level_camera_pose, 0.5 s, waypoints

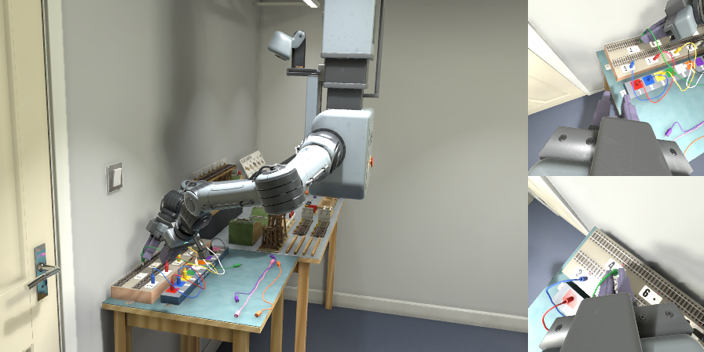R -387 620 1649, -44 85 -28, -55 -1 83, 10. L -272 539 1429, -46 76 45, 70 0 72, 22. Base. Camera 735, 1 20 98, 100 -3 0
R403655662456585472445499583010 L432635607454576545570500572022 B500500500

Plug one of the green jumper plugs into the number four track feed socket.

R402662662455585473449500586000
